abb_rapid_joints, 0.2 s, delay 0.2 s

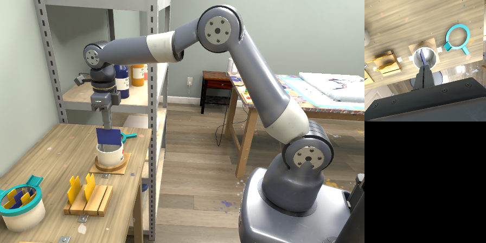R joints -5 49 53 0 78 -15, 636 56 156, 0 0 -100, 35 -94 0, 1. Torso joints 511. Camera 194 591 536, 29 -83 -47, -93 -36 6
MoveAbsJ [-5.5,48.9,52.8,0.0,78.4,-14.9], vmax, fine, tool0;
g_MoveTo 1.0;
Set_torso [510.6];

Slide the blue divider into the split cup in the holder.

MoveAbsJ [-5.5,51.6,56.3,0.0,72.2,-14.8], vmax, fine, tool0;
g_MoveTo 0.0;
